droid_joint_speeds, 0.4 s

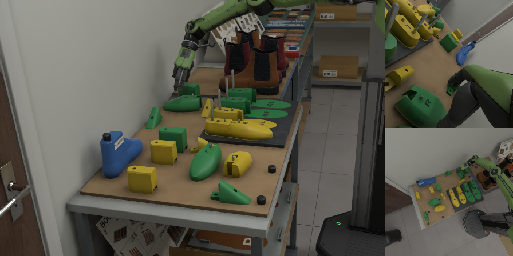R joints -50 81 28 54 65, 195 -787 122, 3 -26 -96, 99 14 0, 96, tips 15 -9 124, 24 102 125, 7 103 125, -10 40 66. Torso joints 789. Base. Camera 1840 38 746, -82 -40 -41, -41 91 -7

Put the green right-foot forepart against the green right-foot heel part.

[0.00, 0.00, 0.00, 0.00, 0.00, 0.00, 0.000, 0.000, 0.000, 0.000, 0.000, 0.000, 0.000, 0.000, 0.000, 0.000, 0.000, 0.000, -0.100, 0.000, 0.000, 0.000]
